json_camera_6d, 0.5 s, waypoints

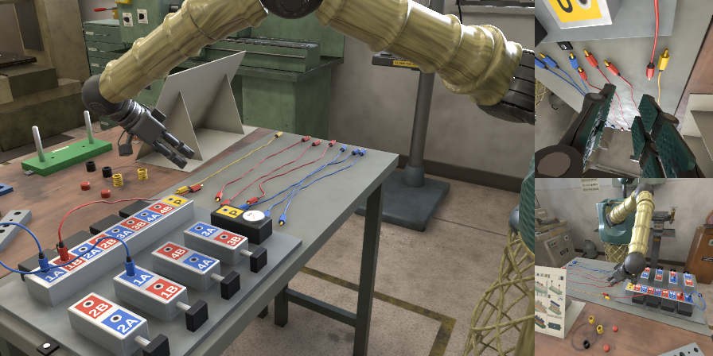R -214 -58 1120, 58 51 64, -56 -33 76, 32. Camera 548, -1 -91 -42
{"arm": {"position": [-0.214, -0.058, 1.120], "rotation": [-0.599, 0.795, -0.095, -0.555, -0.328, 0.764], "gripper": 0.032}}

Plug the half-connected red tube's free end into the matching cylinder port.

{"arm": {"position": [-0.191, -0.051, 1.191], "rotation": [-0.363, 0.930, -0.059, -0.752, -0.254, 0.609], "gripper": 0.032}}
